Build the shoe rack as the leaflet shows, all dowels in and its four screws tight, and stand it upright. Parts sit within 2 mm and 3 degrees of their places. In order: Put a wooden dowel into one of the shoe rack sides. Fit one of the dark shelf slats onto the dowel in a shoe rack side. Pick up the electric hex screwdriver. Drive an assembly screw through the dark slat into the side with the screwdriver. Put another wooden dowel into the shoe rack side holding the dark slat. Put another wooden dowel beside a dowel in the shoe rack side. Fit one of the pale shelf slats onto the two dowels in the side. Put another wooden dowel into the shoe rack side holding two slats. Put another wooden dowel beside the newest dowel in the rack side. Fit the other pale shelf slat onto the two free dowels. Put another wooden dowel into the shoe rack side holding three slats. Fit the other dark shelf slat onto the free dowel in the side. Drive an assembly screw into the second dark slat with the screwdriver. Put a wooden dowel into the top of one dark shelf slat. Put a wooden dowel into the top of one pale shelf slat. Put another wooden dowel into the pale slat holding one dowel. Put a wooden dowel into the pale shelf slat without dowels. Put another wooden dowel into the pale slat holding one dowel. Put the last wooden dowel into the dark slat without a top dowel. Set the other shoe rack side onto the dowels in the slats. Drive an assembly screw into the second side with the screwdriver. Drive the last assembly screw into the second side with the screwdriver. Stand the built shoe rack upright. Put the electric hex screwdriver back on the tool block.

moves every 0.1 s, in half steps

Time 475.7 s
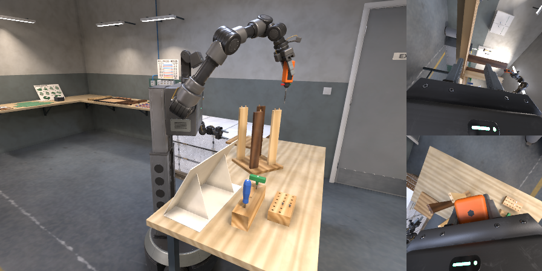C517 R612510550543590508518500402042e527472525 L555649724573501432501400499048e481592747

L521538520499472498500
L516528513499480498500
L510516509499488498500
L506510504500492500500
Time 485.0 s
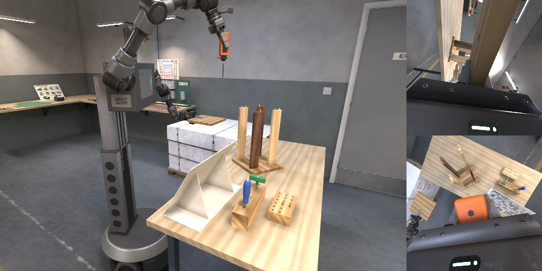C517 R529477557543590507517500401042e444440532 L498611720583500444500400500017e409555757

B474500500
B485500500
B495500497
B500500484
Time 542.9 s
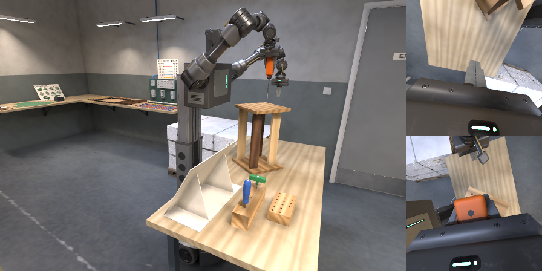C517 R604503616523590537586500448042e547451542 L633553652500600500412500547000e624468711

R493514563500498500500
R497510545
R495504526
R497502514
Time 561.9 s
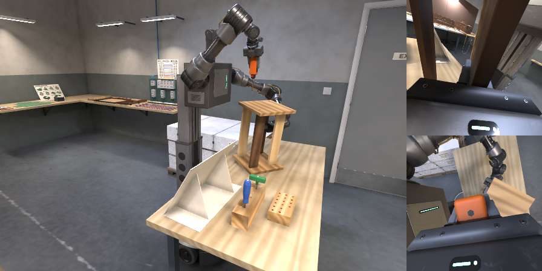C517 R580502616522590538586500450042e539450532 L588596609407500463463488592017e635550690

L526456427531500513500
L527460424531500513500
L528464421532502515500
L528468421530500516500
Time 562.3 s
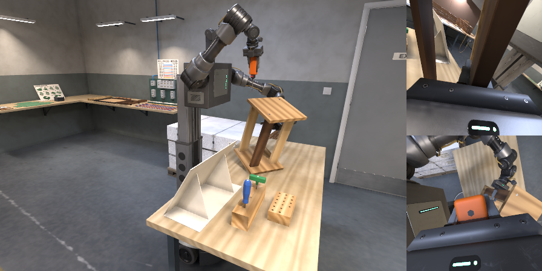C517 R579502616522590538586500450042e539450532 L594587593407500463465463586017e635548680

L529468419530500516500
L529468419528500516500
L527464424529500518500
L525460434527500519500
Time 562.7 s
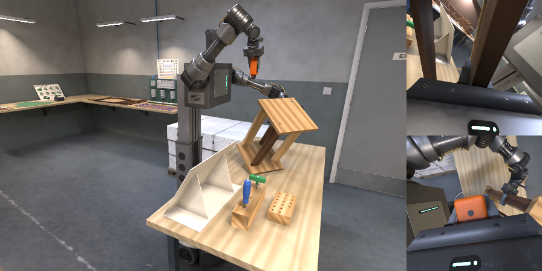C517 R580503615522590538586500450042e538450532 L600582578407500462470442575017e634547665

R497496503 L520452449525500520500
L513448464521502520500
L506438478513502516500
L499448487513502516500
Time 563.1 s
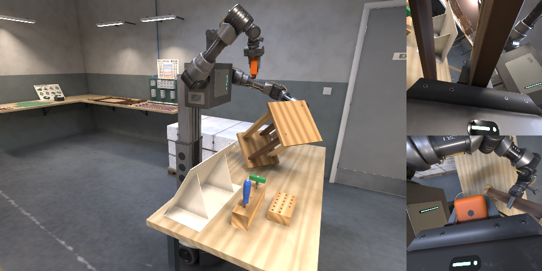C517 R580502615522590538586500450042e538450532 L604575571408499462476423559017e632544656

L496464500516500517500
L493484509519500516500
L491496519520500518500
L491504525520502518500
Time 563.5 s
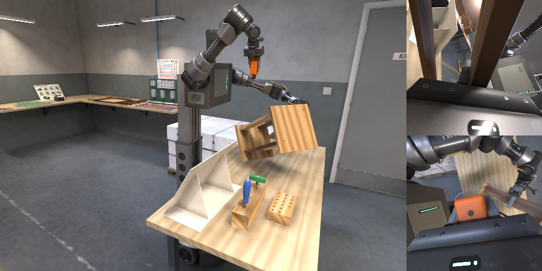C517 R580503615522590538586501450042e538450532 L603574572408499461482413545017e632544657

L487514527518500518500
L486520525520500518500
L487526521519500520500
L492530516522500521500
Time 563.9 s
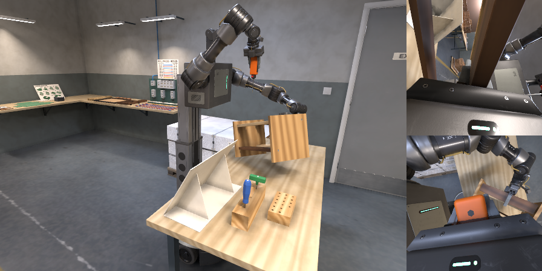C517 R580503616522590538586500450042e538450532 L602581577408496461492404527017e632548660

L497536508524500521500
L502538499525498520500e481522465
L503540490525500520500e476518447
L503540490524498521500e477522455
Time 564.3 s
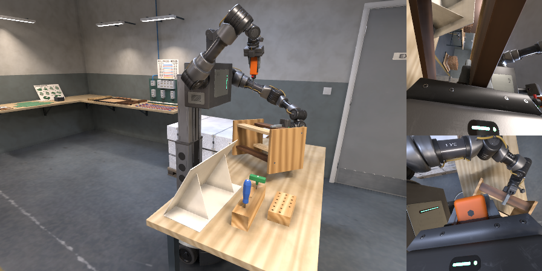C517 R580503616522590538586500450042e538450532 L603592576409496459501400508017e629551654

L489520526515498515500e499524518
L479502565506496510500e518528581
L476496579e517526590
L480506567e506516552
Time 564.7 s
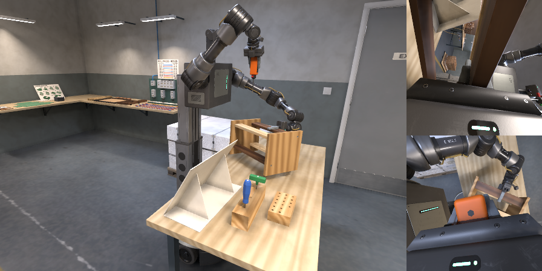C517 R580503616522590538586500450042e538450532 L601596586410497457502400504017e630556664

L486516534499502509500e496516512
L492526507
L496524495
L495516498
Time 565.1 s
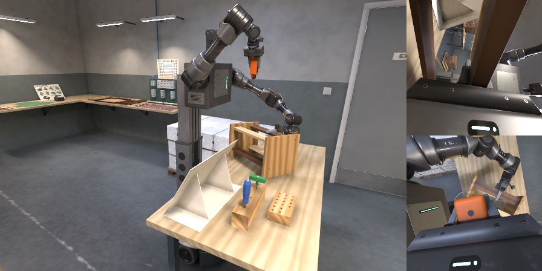C517 R580503615522590538586500450042e538450532 L600602589410497457502400504017e629558665

L494510502
L494510507
L494510507
L495516504497500503527
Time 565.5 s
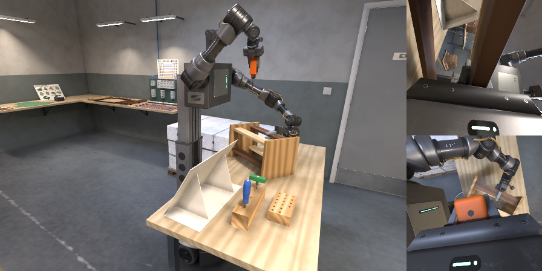C517 R580502616522590538586500450042e538450532 L600605588410498457501400501017e628558662

L498518505
hold
hold
L501502502498500505500
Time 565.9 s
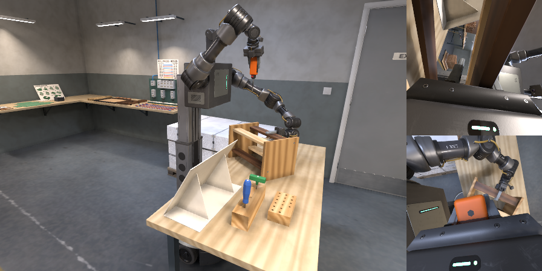C517 R580503616522590538586500450042e538450532 L600607589410497457503400502044e627560661

hold
hold
hold
hold
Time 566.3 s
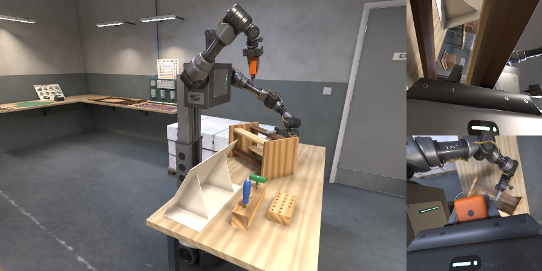C517 R579502616522590538586500450042e538450532 L599607589410496457504400502044e627560660

hold
L501500502
hold
L501498502
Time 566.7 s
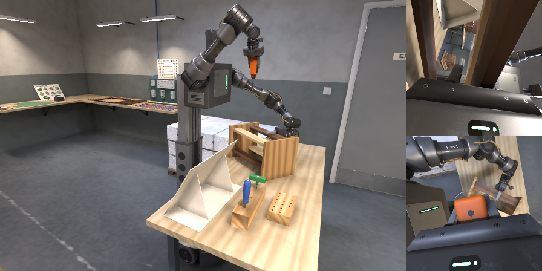C517 R580503616522590538586500450042e538450532 L600607589410496457504400502044e627560661

L506496504
L519492509501500497500
L535488518502500495500
L554490526504500494500
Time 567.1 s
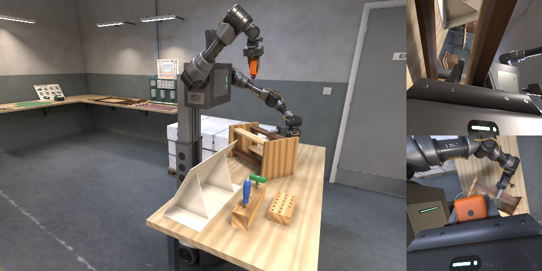C517 R580503616522590538586500450042e538450532 L605606591410498457502400501044e628558661

L568494533
L578492537
L584486541
L578476537
